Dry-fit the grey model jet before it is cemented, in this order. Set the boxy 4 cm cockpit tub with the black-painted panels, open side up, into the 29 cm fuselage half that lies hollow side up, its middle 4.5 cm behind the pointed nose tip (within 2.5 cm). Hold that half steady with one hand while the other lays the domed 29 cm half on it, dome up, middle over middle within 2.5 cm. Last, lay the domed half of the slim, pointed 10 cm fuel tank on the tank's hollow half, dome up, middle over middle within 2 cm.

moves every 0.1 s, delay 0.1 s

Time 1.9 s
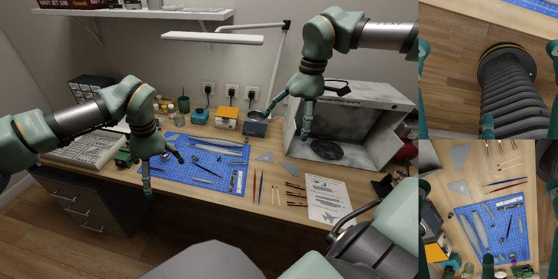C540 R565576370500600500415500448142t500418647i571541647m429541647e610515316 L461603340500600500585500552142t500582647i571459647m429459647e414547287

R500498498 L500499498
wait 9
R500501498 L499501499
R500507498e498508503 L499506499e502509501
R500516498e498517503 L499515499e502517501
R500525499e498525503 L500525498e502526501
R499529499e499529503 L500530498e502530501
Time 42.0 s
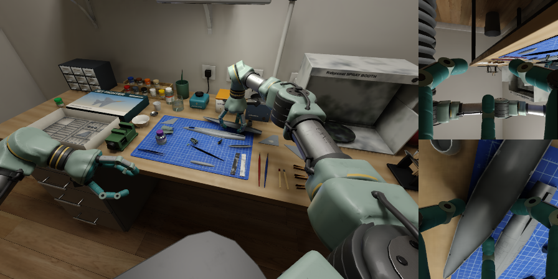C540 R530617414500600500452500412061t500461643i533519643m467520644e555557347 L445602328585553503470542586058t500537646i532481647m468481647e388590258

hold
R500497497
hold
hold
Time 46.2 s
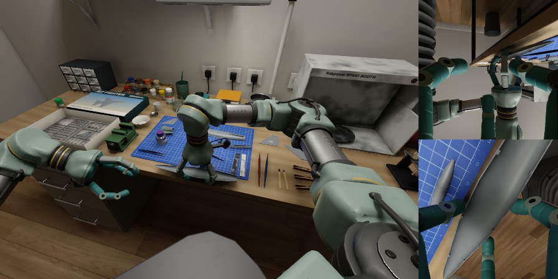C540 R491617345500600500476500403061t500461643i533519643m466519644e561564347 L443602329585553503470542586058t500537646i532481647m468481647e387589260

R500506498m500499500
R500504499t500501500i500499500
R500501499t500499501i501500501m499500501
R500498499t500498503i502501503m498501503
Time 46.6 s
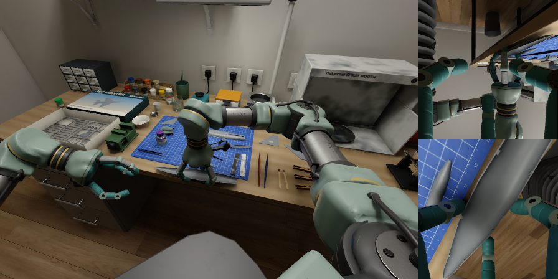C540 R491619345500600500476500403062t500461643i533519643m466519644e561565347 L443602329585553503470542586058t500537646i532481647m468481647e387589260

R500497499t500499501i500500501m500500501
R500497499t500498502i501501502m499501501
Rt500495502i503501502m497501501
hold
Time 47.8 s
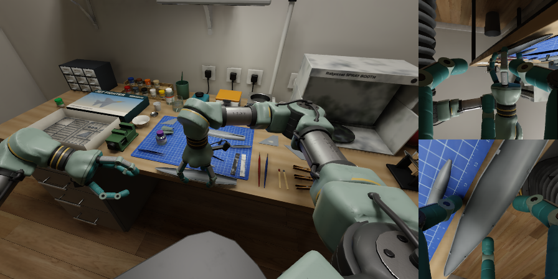C540 R491619345500600500476500403071t500456647i537521646m462521646e561565347 L443602329585553503470542586058t500537646i532481647m468481647e387589260

Rt500498500
hold
Rt500498499
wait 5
Rt500500501
hold
hold
Rt500501500
hold
hold
hold
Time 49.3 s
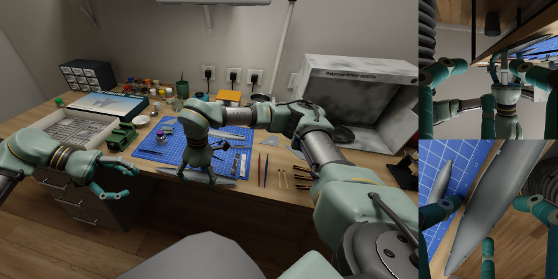C540 R491619345500600500476500403072t500455647i537521646m462521646e561565347 L443602329585553503470542586058t500537646i532481647m468481647e387589260

Rt500501500
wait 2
R500491501
R499483505t500505496i497499495m504498495
R498477512500502500500t500509491i490495486m510494486
R497479518500505500500t500511488i490495487m510495487
R496484523500510500500t500511490i491495492m509495492
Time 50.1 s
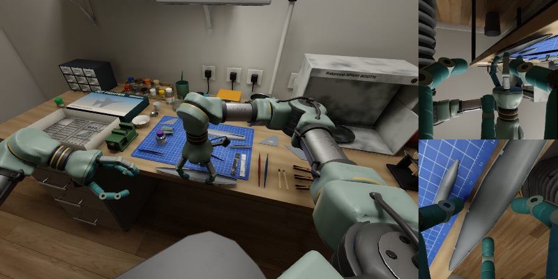C540 R493616345500600500476500403061t500460643i533518641m467518641e563563346 L445602328585553503470542586058t500537646i532481647m468481647e389590258

R495490526500516500500t500508494i497499497m503499497
R495494527500520500500i495498499m504498499
R496497526501523500500t500503499i496498500m504498500
R496498526501524499500t500497503i498498499m502498499
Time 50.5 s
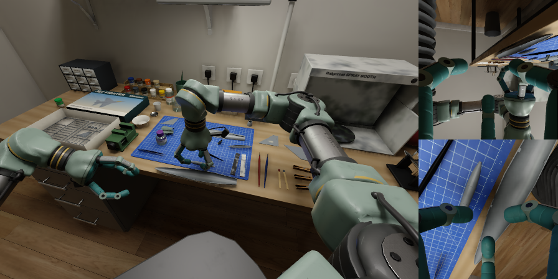C540 R490611355500600500461500408041t500472633i525514633m475514633e559560348 L443602329585553503470542586058t500537646i532481647m468481647e387589260

R496499525501524499500t500496502i497498499m504498499
R495499525500524500500t500503499i499500500m501499500
R495499525500523500500
R495499525500523500500
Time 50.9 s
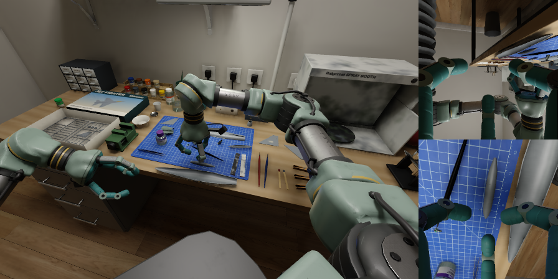C540 R488611364500600500437500422037t500470634i521512632m479512632e556560349 L443602329585553503470542586058t500537646i532481647m468481647e387589260

R495498526501523500500
R496498526501524500500
R496498525501524500500
R496499526500524500500
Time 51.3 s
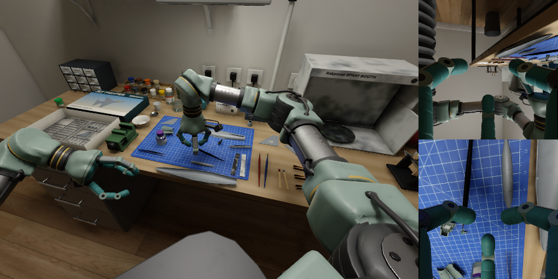C540 R489612372500600500418500442034t500475632i521513632m478512632e554561347 L445602328585553503470542586058t500537646i532481647m468481647e389590258

R495500528501523500500
R494502533501520500500
R494504535501517500500
R494505533501511500500
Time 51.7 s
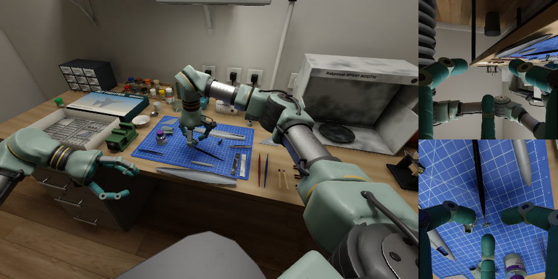C540 R485611383500600500406500466034t500475632i521513632m478512632e546561349 L443602329585553503470542586058t500537646i532481647m468481647e387589260

R496505527501506500500
R497503516
R499501507
hold
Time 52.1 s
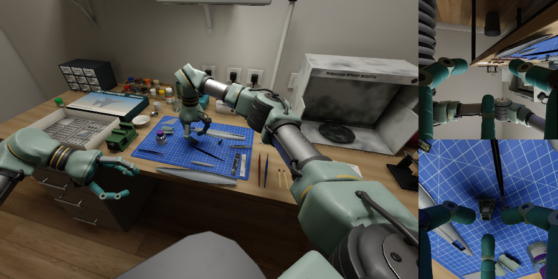C540 R485614392500600500403500476034t500475632i521513632m478512632e540561347 L445602328585553503470542586058t500537646i532481647m468481647e389590258

hold
hold
R500503498500501500500
R500508499
R500512499
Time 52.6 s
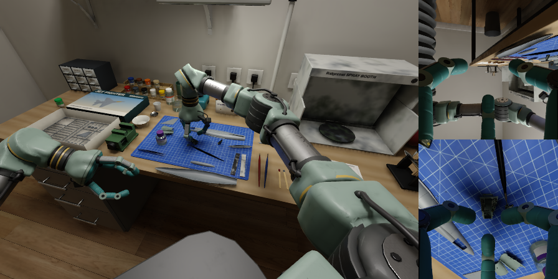C540 R485614392500600500403500476034t500475632i521513632m478512632e540561347 L445602328585553503470542586058t500537646i532481647m468481647e389590258

R501513499
R501512499
R501511499
R500507499
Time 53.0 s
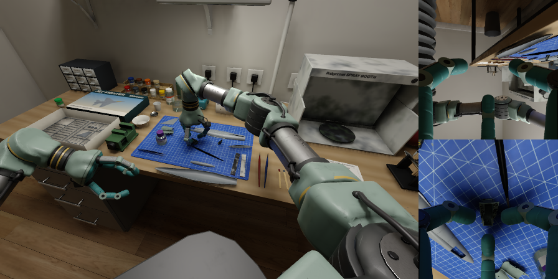C540 R485619393500600500403500477034t500475632i521513632m478512632e540564347 L445602328585553503470542586058t500537646i532481647m468481647e389590258

hold
hold
Rt500502500i499499500m502499500
Rt500501499i498498499m502499499
Rt500502500i499499500m501499500
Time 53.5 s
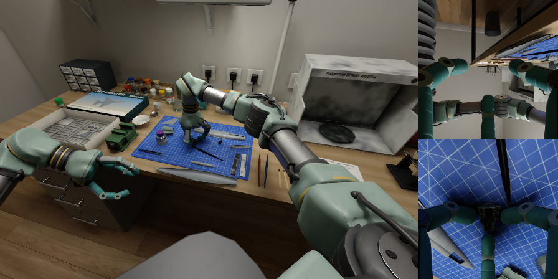C540 R485621393500600500403500477032t500476632i521512632m480512632e539565347 L445602328585553503470542586058t500537646i532481647m468481647e389590258

Rt500500499i498499499m502499499
Rt500502501i498499501m502499501
Rt500501500i499499500m502499500
Ri499499500
hold
Rt500501500i498499499m502499499
Rt500500501i499500500m501500500
Rt500501500i499499500m502499500
Rt500503501i499499501
Rt500502500i499499500
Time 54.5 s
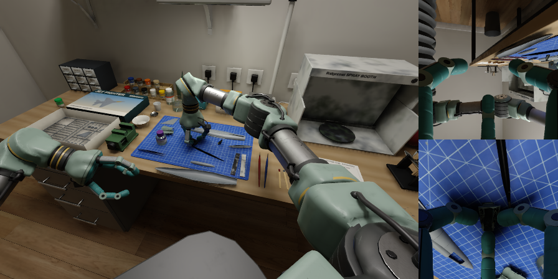C540 R485621393500600500403500477026t500478633i518510632m483510632e539565347 L445602328585553503470542586058t500537646i532481647m468481647e389590258

Rt500501499i498499499
Rt500501499i499499499
Ri498499499m501499499
hold
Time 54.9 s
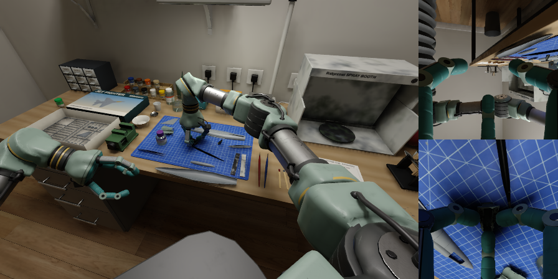C540 R485621393500600500403500477022t500480632i516509632m484509632e539565347 L445602328585553503470542586058t500537646i532481647m468481647e389590258

hold
Rm501500500
hold
hold
R500491497
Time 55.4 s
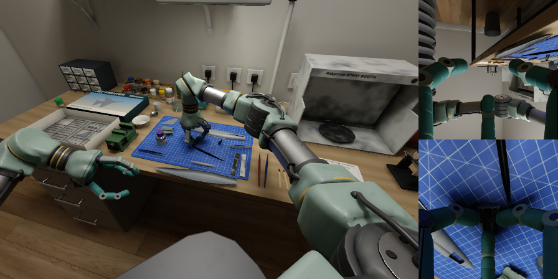C540 R485621393500600500403500477022t500481632i516509632m484509632e539565347 L445602328585553503470542586058t500537646i532481647m468481647e389590258

R499483494
R495477487500499500500t500501500
R492477479500497500500m501499500
R488482471500491500500
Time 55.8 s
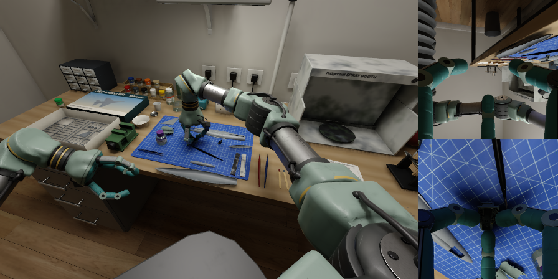C540 R485617391500600500403500477021t500481632i516509632m484509632e540563347 L445602328585553503470542586058t500537646i532481647m468481647e389590258

R486488467500486500500
R485494464500481500500
R485497463499479500500
R484498463499477500500
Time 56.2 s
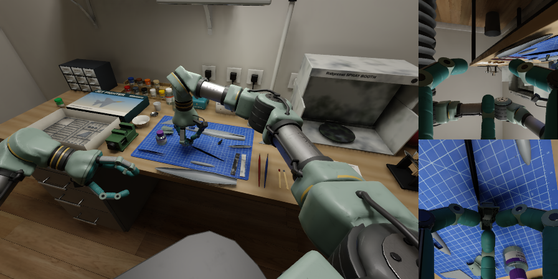C540 R478612383500600501407500463021t500481632i516509632m484509632e540561349 L443602329585553503470542586058t500537646i532481647m468481647e387589260

R484499462499477500500e495505499
R483499461500477500500e492506499
R483500460500478500500
R482501459500481500500
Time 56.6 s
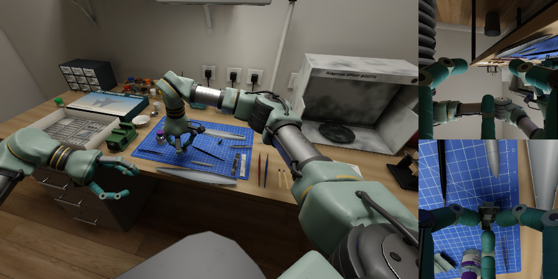C540 R475613369500600500420500440021t500481632i516509632m484509632e541562347 L445602328585553503470542586058t500537646i532481647m468481647e389590258

R482503458500485500500
R485504464499491500500
R489504472
R494502483
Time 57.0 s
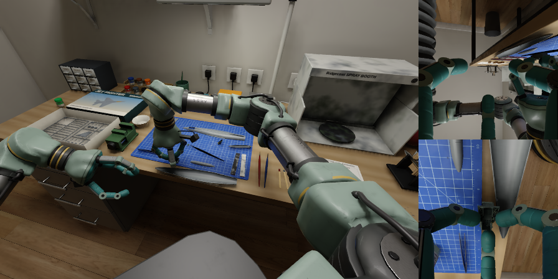C540 R469614356500600501433501426021t500481632i516509632m484509632e538564347 L445602328585553503470542586058t500537646i532481647m468481647e389590258

hold
R499499497
hold
hold
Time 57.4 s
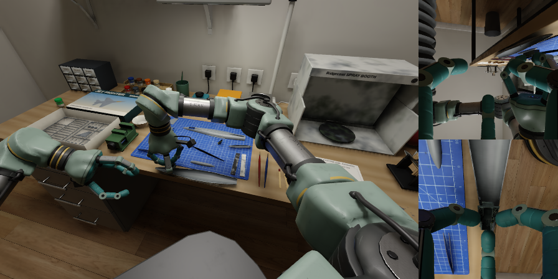C540 R467615352500600500433500425021t500481632i516509632m484509632e536565347 L445602328585553503470542586058t500537646i532481647m468481647e389590258

hold
R501502499500498500500
R500505498501497500500
R500509498501495500500
R500509497500495500500
R500509497500495500500
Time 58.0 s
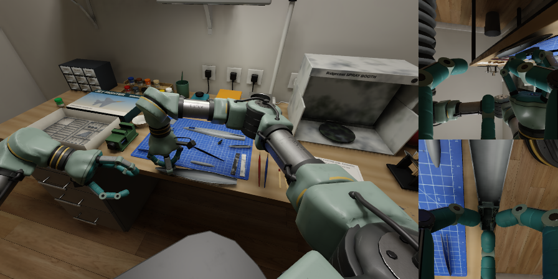C540 R467616352500600500436500424021t500481632i516509632m484509632e536566347 L445602328585553503470542586058t500537646i532481647m468481647e389590258

R500508497500496500500i499499500
R500505498i499500500
Rt500499500i501500500m499500500
Rt500497500i502501500m498501500
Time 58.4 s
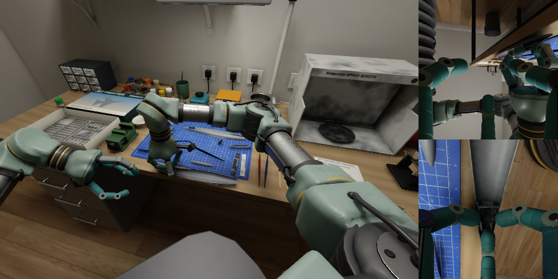C540 R467620351501600500440500420021t500481632i516509632m485509632e536567347 L445602328585553503470542586058t500537646i532481647m468481647e389590258

Rt500496500i503502500m497502500
Ri503502500m496502500
Rm497502500
hold
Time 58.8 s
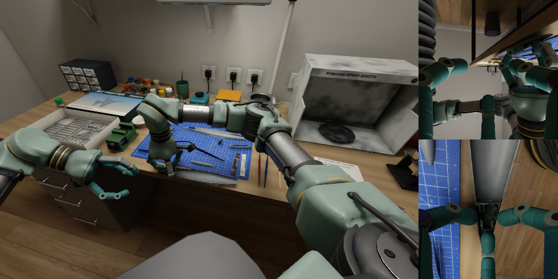C540 R467620351501600500440500420027t500477632i518511632m482510632e536567347 L445602328585553503470542586058t500537646i532481647m468481647e389590258

Rt500498500i503501500m498502500
hold
hold
Rm499500500
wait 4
R501491501
R503483504t500496500i504503500m496502500
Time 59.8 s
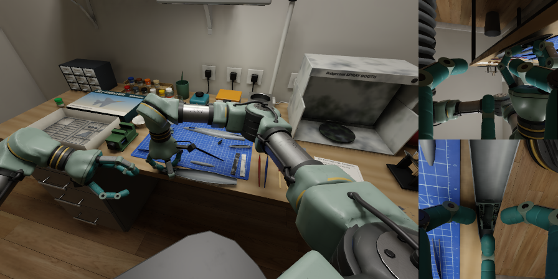C540 R467620351501600500440500420034t500475632i522512632m479512632e536567347 L445602328585553503470542586058t500537646i532481647m468481647e389590258

R507475513500499501500t500491503i509505504m491505504
R512473523500498500500i508505504
R519479537500496500500
R524487547500494500500 L501499500t500497500i496502500m504502500
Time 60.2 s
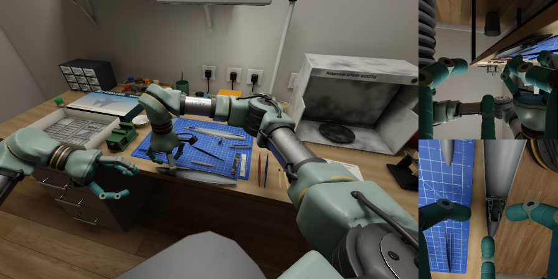C540 R468614355500600500440500420049t500468635i528516635m472516635e538563347 L445602328585553503470542586058t500537646i532481647m468481647e389590258

R528495555500492500500 L504501506500499500500t500491500
R529497559500491500500 L507504513500498500500t500496500i496503500m504503500
R530498560501491500500 L513507524500497499500t500496500i496503500m504503500
R530498560501491500500 L517510533500496499500t500497500i496503500m504503500
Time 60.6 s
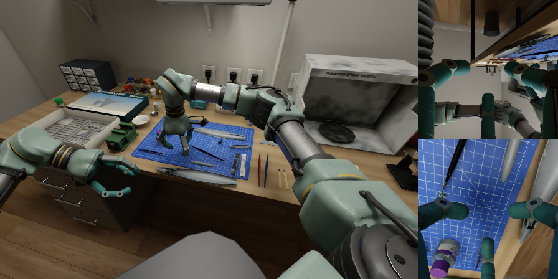C540 R477611372500600499447500415053t500466635i530517636m470517636e542558348 L446603330585553504470542585049t500531646i529483647m471483647e390590260

R529499560501491500500 L520512539500495498500t500496499i495503498m505502498
R529500559500492500500 L520513542501494498500t500487496i484509493m516509493
R526502554501493500500 L519512539501494499500t500497499i494503498m506503498
R524505547501495500500 L517511534501495499500t500503502i503498502m497498502
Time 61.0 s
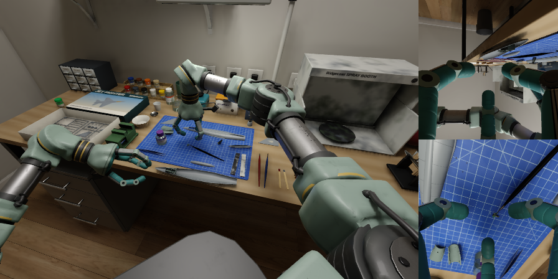C540 R487611393500600499456499410053t500466635i530517636m470517636e541555348 L452607342585551508466543584034t500525645i521488644m479488644e398589268

R519507536 L516510525
R514507526 L514510515500497499500
R509505515 L513511507t500501500m498499501
R505502505501500500500 L512512500
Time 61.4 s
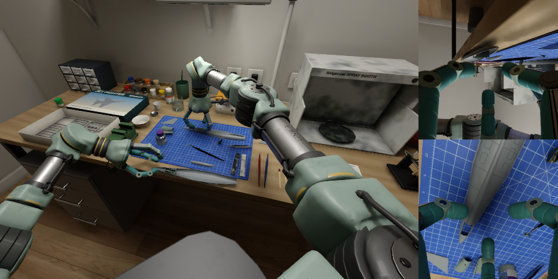C540 R493613407500600499460499408053t500466635i530517636m470517636e529554346 L457611352586550511463543582039t500528647i523487646m476486646e407588275

R502499499 L512511497
L511510496
L509507496
hold
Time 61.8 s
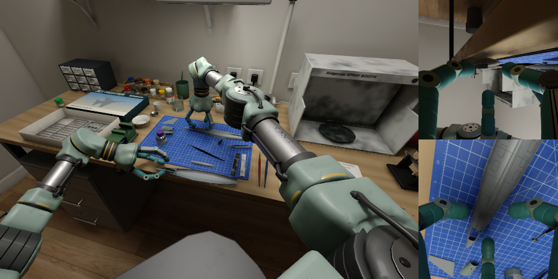C540 R495614410500600500460500408053t500466635i530517636m470517636e523555345 L462615353586550513463543582040t500528646i524486646m476486647e409591274

hold
hold
hold
hold
R501504494 L499499498i499500500m501501500
